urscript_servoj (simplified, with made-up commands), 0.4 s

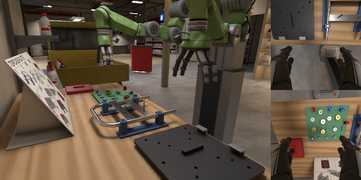R joints -1 19 68 21 126 140 37, 606 -193 184, 0 0 -100, 0 100 0, 126, tips 18 -74 147, 18 74 147, -18 74 147, -18 -74 147. L joints 20 -26 96 48 73 -163 143, 442 326 185, 0 0 -100, 0 -100 0, 126, tips 18 74 147, 18 -74 147, -18 -74 147, -18 74 147. Torso joints 776. Base. Camera 878 762 302, -42 -86 -28, -90 44 0
right: servoj([-0.0166, 0.3367, 1.1946, 0.3726, 2.1941, 2.4492, 0.6409])
right: rq_move(0)
right: set_thumb([0.018, -0.074, 0.147])
right: set_index([0.018, 0.074, 0.147])
right: set_middle([-0.018, 0.074, 0.147])
right: set_ring([-0.018, -0.074, 0.147])
left: servoj([0.3509, -0.4488, 1.6715, 0.8338, 1.2748, -2.8398, 2.4936])
left: rq_move(0)
left: set_thumb([0.018, 0.074, 0.147])
left: set_index([0.018, -0.074, 0.147])
left: set_middle([-0.018, -0.074, 0.147])
left: set_ring([-0.018, 0.074, 0.147])
set_torso([0.776])
set_base([0.000, 0.000, 0.0000])

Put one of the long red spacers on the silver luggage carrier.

right: servoj([-0.0113, 0.3310, 1.1999, 0.3735, 2.1947, 2.4500, 0.6356])
left: servoj([0.3455, -0.4590, 1.6812, 0.8357, 1.2748, -2.8410, 2.4993])
set_base([0.035, 0.100, 0.0094])
